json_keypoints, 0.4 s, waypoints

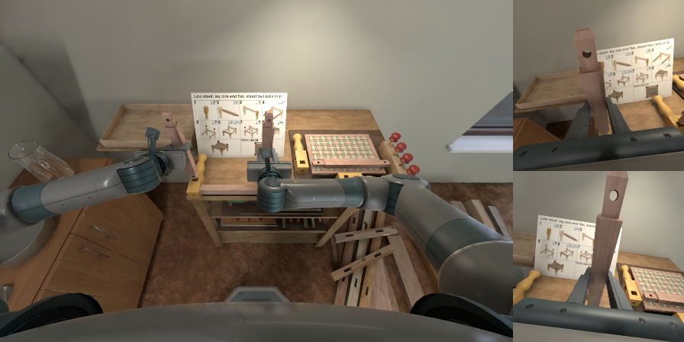R 610 -35 234, 91 0 -43, 0 -100 0, 36. L 609 265 265, 84 -1 -55, -1 -100 0, 36. Base. Head 0 54. Camera 129 2 794, 58 0 -81, 0 -100 0
{"right": {"points": [501.8, -35.4, 285.3, 610.4, -7.5, 234.4, 610.4, -63.1, 234.2]}, "left": {"points": [508.2, 266.3, 330.9, 608.4, 237.7, 265.2, 608.9, 293.2, 265.3]}, "base": [0.0, 0.0, 0.000], "head": [0.001, 0.949]}

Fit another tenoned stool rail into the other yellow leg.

{"right": {"points": [498.7, -34.3, 247.9, 607.7, -22.5, 197.9, 607.8, -44.0, 197.7]}, "left": {"points": [506.2, 267.7, 297.4, 606.5, 256.4, 231.9, 606.7, 276.6, 231.8]}, "base": [0.7, -0.6, 0.000], "head": [-0.005, 0.943]}
